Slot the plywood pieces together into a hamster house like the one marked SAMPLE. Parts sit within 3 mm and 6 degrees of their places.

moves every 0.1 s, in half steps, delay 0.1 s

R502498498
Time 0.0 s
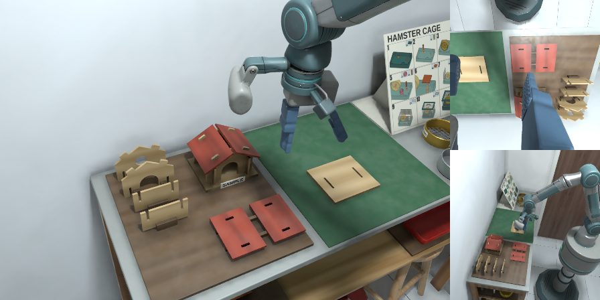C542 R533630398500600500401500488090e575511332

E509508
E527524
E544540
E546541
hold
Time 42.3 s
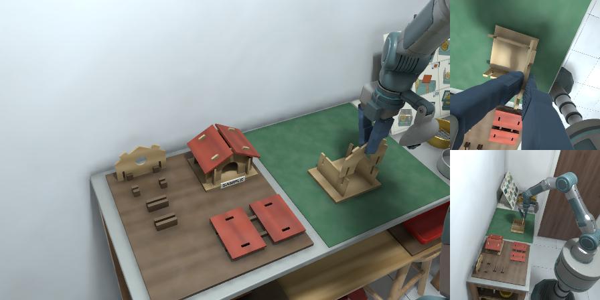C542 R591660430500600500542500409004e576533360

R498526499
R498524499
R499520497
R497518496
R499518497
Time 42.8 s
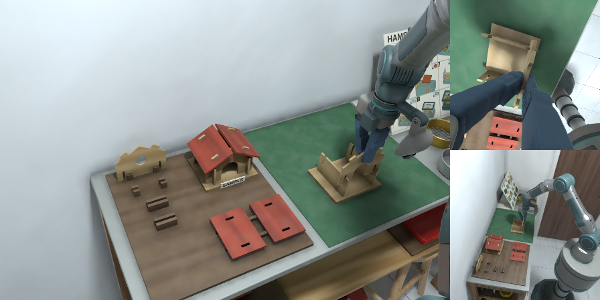C542 R591667430500600500542500409004e576537363

R499524497
R499528497
R499526497
R496520498
R497510496
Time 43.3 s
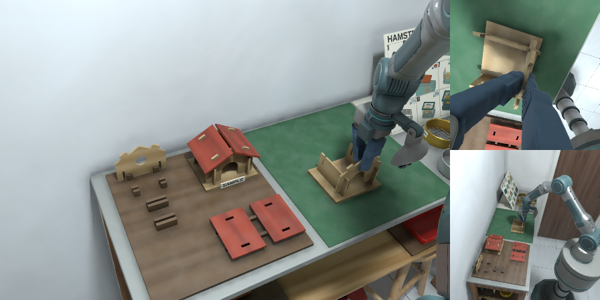C542 R591674430500600500542500409004e577540365

hold
hold
R499498497500500500510
R499498497500500500508
hold
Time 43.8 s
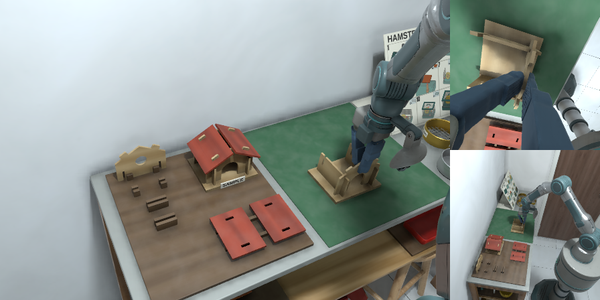C542 R591675430500600500542500409008e577541366

R498496499
hold
hold
hold
hold
R500484496501500498509
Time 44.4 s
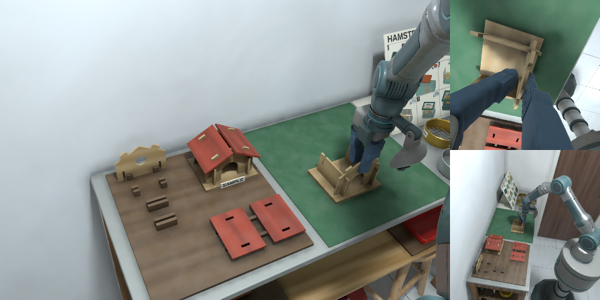C542 R591675430500600500542500409014e577541366

R498468495
R490454493
R479450492
R449454496
R418464501
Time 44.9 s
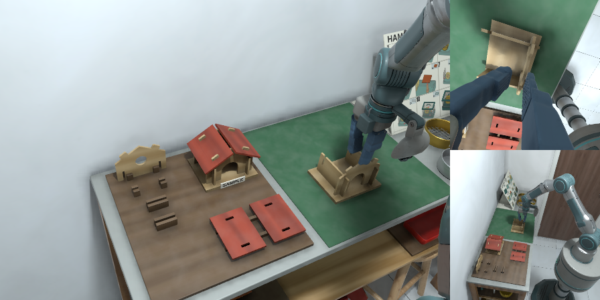C542 R586664429501600501542501409023e573534361

R397474503
R390482504
R387486505
R386488504499500502500
R386490504
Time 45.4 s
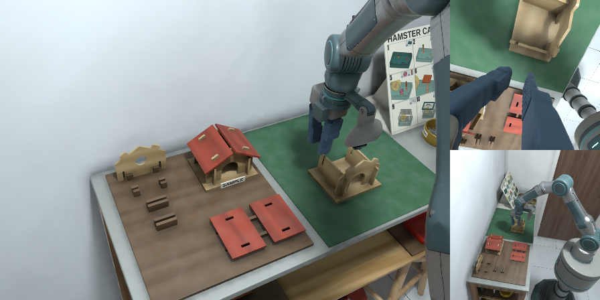C542 R557660431501600500542500409023e558532360

R387492505
R389492506
R387494505
R387494505
R387496505501500503500
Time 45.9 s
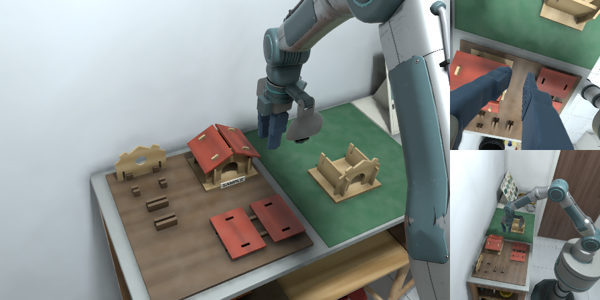C542 R526659433501600500542500409023e543535360

R389496506
R389496506
R389496506
R389496506
R389496506
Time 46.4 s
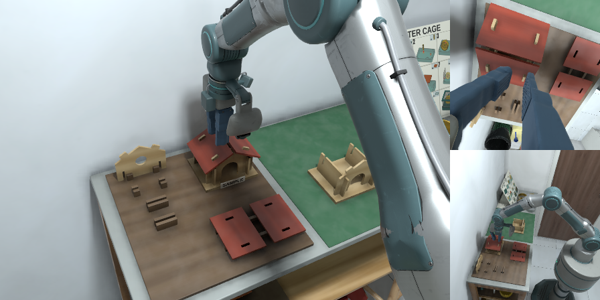C542 R496658435501600500542500409023e527542361

R389498506501500503500
R392500505
R392502505
R398502506
R407504505
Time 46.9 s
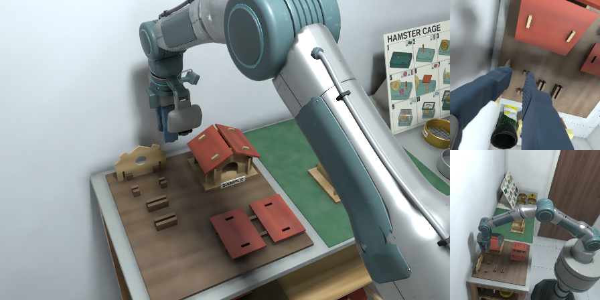C542 R466659437501600500542500409023e512556362

R426508503
R444510502
R466510502
R485510500
R496506498
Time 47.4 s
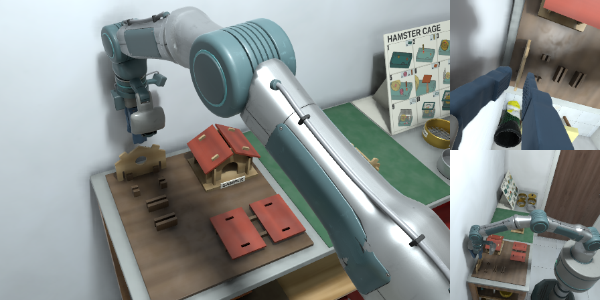C542 R453662438500600500542500409023e505567364

hold
hold
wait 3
R506496496
R508496497
hold
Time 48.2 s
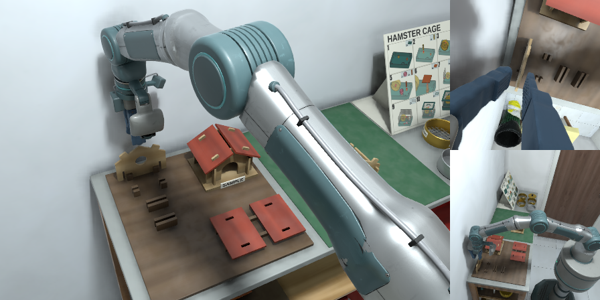C542 R453663438500600501542501409023e505567364

hold
hold
R501508498
R501522498
R500536500
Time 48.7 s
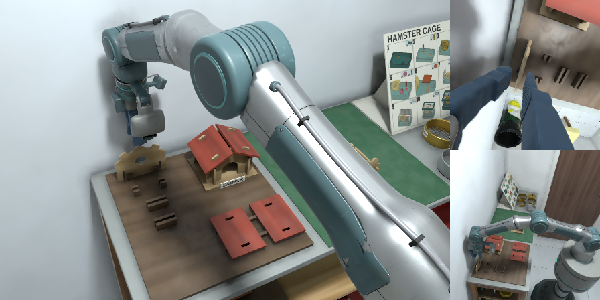C542 R453664438500600501542501409023e505568364

R502542501
R502538501
R502528501
R500516500
R503510499
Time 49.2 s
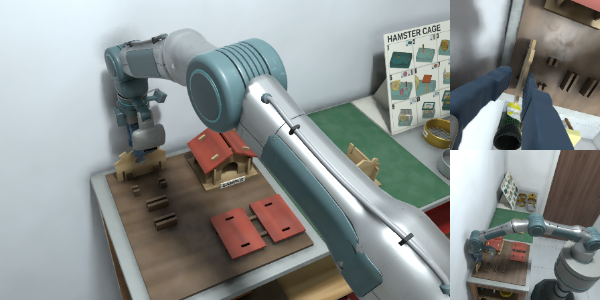C542 R452674439500600500542500409023e504574366

hold
hold
hold
R501496498500502500477
hold
hold
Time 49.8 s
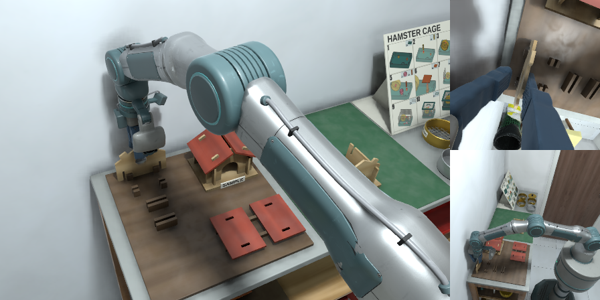C542 R452675439500600500541500409021e503576366

hold
R503496497
hold
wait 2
R503482499
R503464499
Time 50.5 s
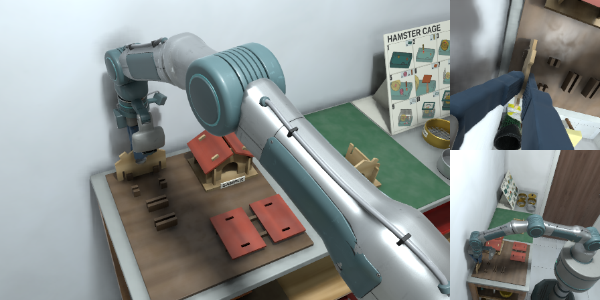C542 R452675439500600500541500409004e503576366

R507432499
R514410498
R533398500
R555402501
R578418503
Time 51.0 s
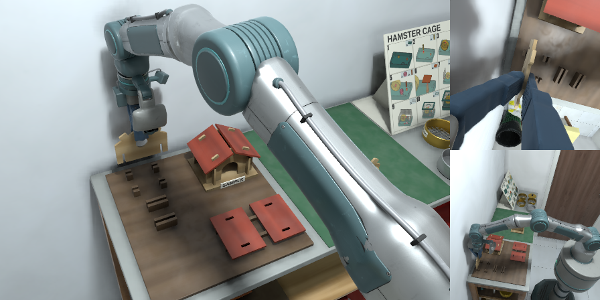C542 R457655440500600501541501409004e509560363

R593434503
R606452504
R611466507
R614478506498498499500
R614484506
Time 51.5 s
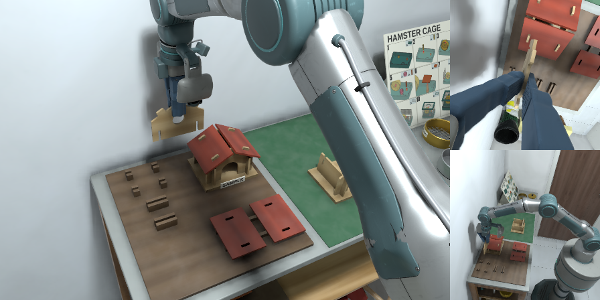C542 R483642441499600501541501409004e525543361

R615492505
R616496506
R616500506
R615504505
R615506505
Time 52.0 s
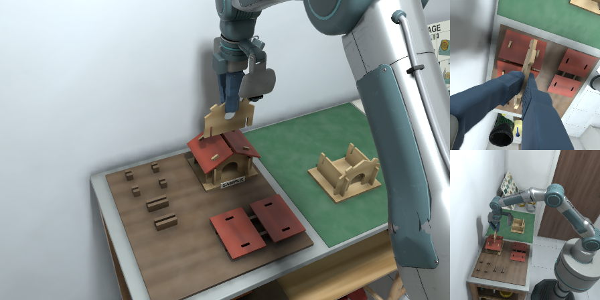C542 R510641443499600500542500409004e537537360

R615504505
R615506505
R615508505
R615510505
R615510505
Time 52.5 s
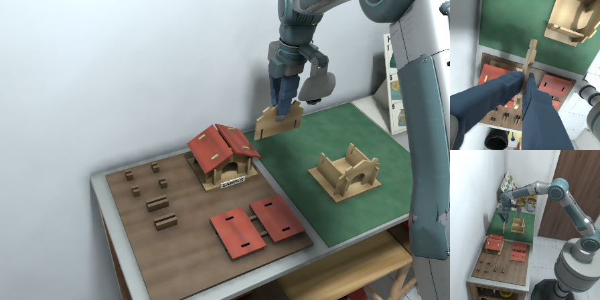C542 R544644445499600500542500409004e554534362

R613514504
R610518505501498498500
R601522505
R590526505
R572528503
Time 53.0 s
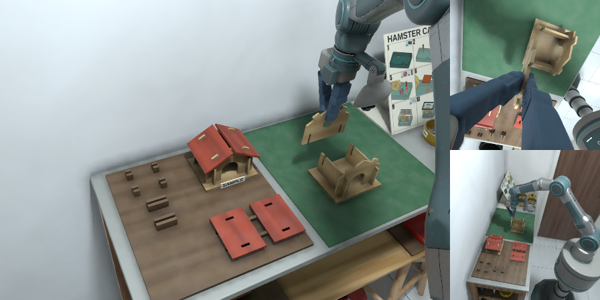C542 R573649447499600500543500410004e568538365

R551532500
R527526500
R509518500
R498506499
hold
